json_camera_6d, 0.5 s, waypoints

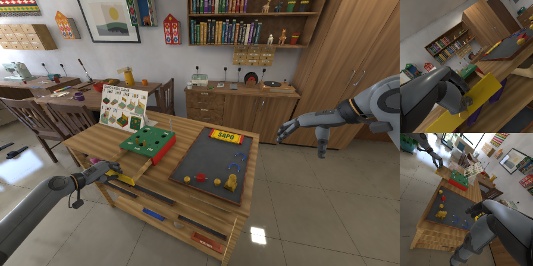R 316 40 455, 0 81 59, -74 -40 55, 96, tips 17 -13 122, 29 106 123, 6 107 125, -18 107 121. L -382 192 662, 23 43 87, -45 84 -29, 4, tips 17 -37 122, 24 -58 125, 6 -57 124, -13 -54 121. Base. Head 7 36. Camera 1461, 0 -81 -58
{"right": {"position": [0.316, 0.040, 0.455], "rotation": [-0.678, 0.435, -0.593, -0.735, -0.400, 0.547], "gripper": 0.096, "thumb": [0.017, -0.013, 0.122], "index": [0.029, 0.106, 0.123], "middle": [0.006, 0.107, 0.125], "ring": [-0.018, 0.107, 0.121]}, "left": {"position": [-0.382, 0.192, 0.662], "rotation": [0.860, 0.330, -0.390, -0.454, 0.843, -0.289], "gripper": 0.004, "thumb": [0.017, -0.037, 0.122], "index": [0.024, -0.058, 0.125], "middle": [0.006, -0.057, 0.124], "ring": [-0.013, -0.054, 0.121]}, "base": [0.000, 0.000, 0.000], "head": [0.123, 0.624]}

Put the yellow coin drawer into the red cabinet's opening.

{"right": {"position": [0.316, 0.040, 0.455], "rotation": [-0.678, 0.434, -0.594, -0.736, -0.401, 0.546], "gripper": 0.096, "thumb": [0.017, -0.013, 0.122], "index": [0.029, 0.106, 0.124], "middle": [0.006, 0.107, 0.125], "ring": [-0.018, 0.107, 0.121]}, "left": {"position": [-0.361, 0.165, 0.703], "rotation": [0.860, 0.330, -0.389, -0.455, 0.842, -0.289], "gripper": 0.000, "thumb": [0.020, -0.070, 0.105], "index": [0.022, -0.034, 0.113], "middle": [0.006, -0.050, 0.122], "ring": [-0.012, -0.043, 0.115]}, "base": [0.000, 0.000, 0.000], "head": [0.123, 0.624]}
